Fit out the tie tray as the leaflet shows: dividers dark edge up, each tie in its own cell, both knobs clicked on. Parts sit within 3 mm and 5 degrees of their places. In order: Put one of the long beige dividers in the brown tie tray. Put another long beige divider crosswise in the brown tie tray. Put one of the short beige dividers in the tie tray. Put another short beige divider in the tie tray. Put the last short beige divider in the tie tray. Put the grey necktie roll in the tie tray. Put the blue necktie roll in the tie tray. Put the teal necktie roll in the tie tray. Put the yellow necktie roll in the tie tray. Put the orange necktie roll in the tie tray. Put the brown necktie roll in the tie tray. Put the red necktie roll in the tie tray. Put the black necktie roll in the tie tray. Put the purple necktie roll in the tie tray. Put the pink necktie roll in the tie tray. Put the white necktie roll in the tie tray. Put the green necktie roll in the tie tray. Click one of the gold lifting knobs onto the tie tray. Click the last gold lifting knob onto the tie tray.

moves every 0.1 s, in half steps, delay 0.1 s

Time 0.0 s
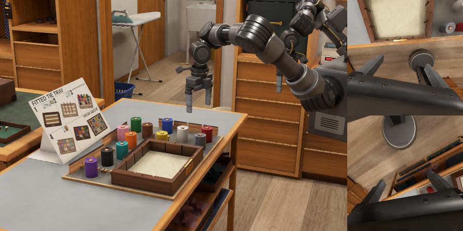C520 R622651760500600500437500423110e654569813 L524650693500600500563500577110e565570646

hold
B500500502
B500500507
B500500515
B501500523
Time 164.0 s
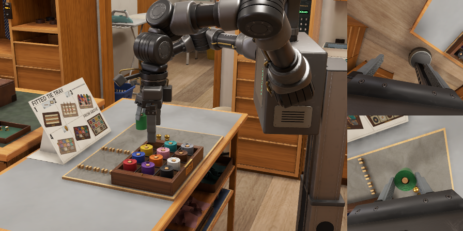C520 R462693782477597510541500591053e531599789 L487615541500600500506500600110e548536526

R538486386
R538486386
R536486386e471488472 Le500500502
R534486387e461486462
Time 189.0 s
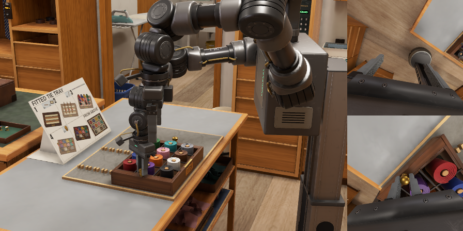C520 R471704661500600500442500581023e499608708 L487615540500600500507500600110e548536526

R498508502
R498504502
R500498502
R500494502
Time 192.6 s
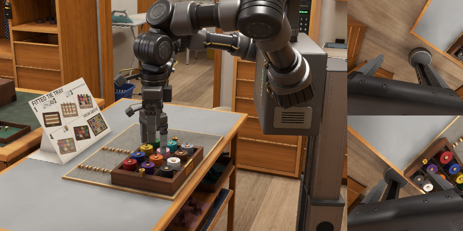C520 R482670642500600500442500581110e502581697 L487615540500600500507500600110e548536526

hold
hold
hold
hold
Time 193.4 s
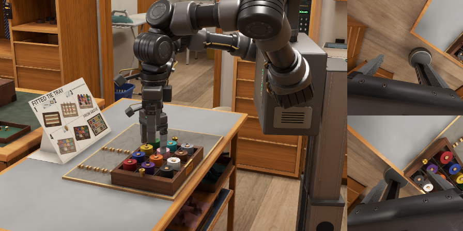C520 R482670642500600500442500581110e502581697 L487615541500600500507500600110e548536526

done
